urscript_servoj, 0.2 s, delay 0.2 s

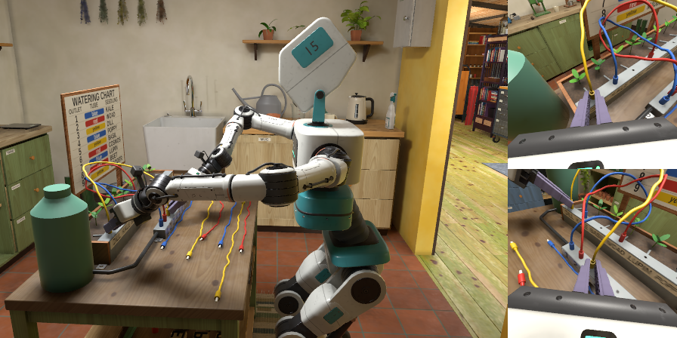R joints 103 17 -114 103 39 -39 81, 569 87 61, 63 51 -58, 63 -78 1, 12. L joints 101 61 -109 79 119 -31 -28, 682 325 95, 69 -41 -59, -52 -86 -1, 12. Torso joints 236. Base. Camera 241 1375 570, 3 -96 -27, -100 -4 1
servoj([1.7989, 0.3017, -1.9916, 1.7933, 0.6764, -0.6856, 1.4097]) # right
rq_move(231) # right
servoj([1.7582, 1.0597, -1.8970, 1.3820, 2.0801, -0.5387, -0.4886]) # left
rq_move(231) # left
set_torso([0.236])
set_base([0.000, 0.000, 0.0000])

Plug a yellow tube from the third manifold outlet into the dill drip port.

servoj([1.8190, 0.2824, -2.0125, 1.7726, 0.7571, -0.6698, 1.3733]) # right
rq_move(255) # right
servoj([1.7686, 1.0401, -1.9061, 1.3626, 2.0615, -0.5846, -0.4615]) # left
rq_move(255) # left
set_torso([0.234])
set_base([0.000, 0.000, 0.0005])
